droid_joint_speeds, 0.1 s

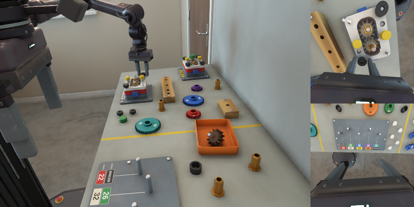R joints 14 136 -9 117 -74 43 113, 340 -437 313, 0 0 -100, 0 -100 0, 110. L joints 103 47 -117 88 -73 9 12, 525 291 87, 0 0 -100, -88 47 0, 34. Torso joints 770. Base. Camera 483 -712 470, 8 87 -49, 99 -14 -9

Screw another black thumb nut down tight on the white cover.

[0.00, -0.02, -0.02, 0.02, 0.02, -0.03, 0.02, 0.00, -0.09, 0.01, 0.09, -0.02, -0.03, -0.05, 2.19, 0.69, 0.012, 0.000, 0.000, 0.00]
